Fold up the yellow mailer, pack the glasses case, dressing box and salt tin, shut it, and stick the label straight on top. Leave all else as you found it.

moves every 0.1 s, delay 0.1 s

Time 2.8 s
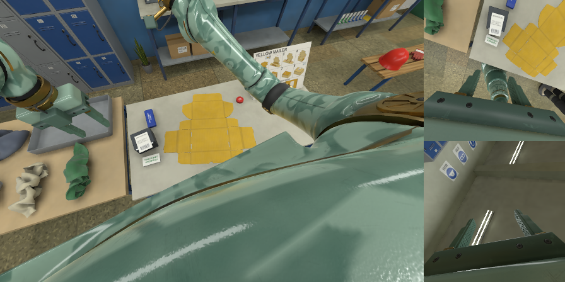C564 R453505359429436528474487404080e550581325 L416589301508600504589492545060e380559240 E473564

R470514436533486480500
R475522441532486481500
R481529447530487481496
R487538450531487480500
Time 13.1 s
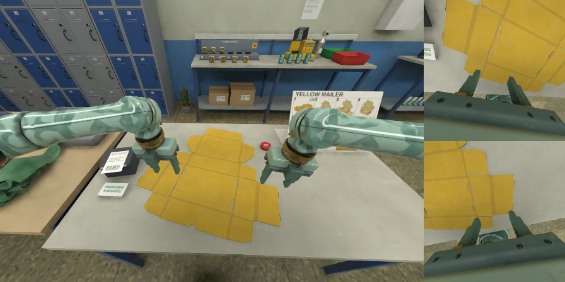C542 R548600310491600501599509489061e617539276 L463600320508600499599492488060e392545293 E505543

R497526533500505500500 L495526545500504500500
R497526533501504500500 L495526545501504500500
R497526533501504500500 L495526545501504500500
R496526533501505500500 L495526545501504500500
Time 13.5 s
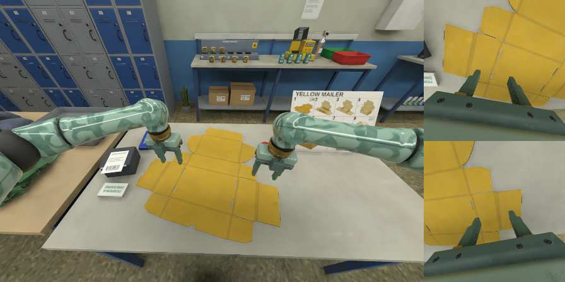C542 R546611324491600501598509482061e610546282 L461611339508600497598492482060e399552297 E505543

R496527533501505500500 L495526545501504500500
R497529530501504500500 L495528543501504500500
R498531525501503500500 L496531538501504499500
R499529515 L498530524
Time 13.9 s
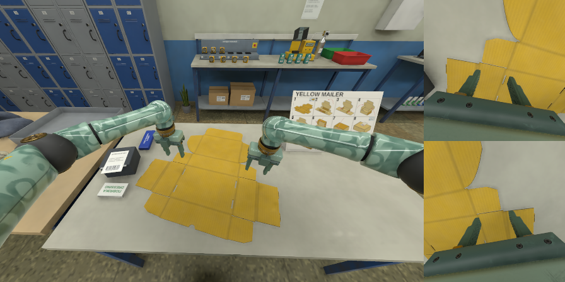C542 R545623337492600501597508476061e600553287 L458622358508600496597491476060e412559302 E505543

R499524505 L500528510
R499518501 L501521502
R498513500 L502514500
R498507500 L501507500
